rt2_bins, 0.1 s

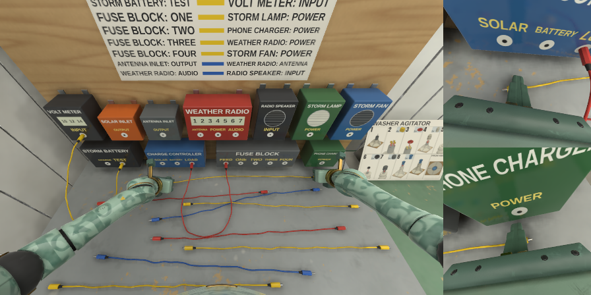R 567 -425 826, 71 0 -71, 0 -100 0, 0. L 528 232 824, 67 -11 -73, -17 -99 -1, 0. Base. Head 0 47. Camera 115 -1 1477, 68 0 -74, 0 -100 0

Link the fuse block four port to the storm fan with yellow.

0 129 128 126 128 128 129 255 124 128 128 128 129 123 255 128 128 128 128 128
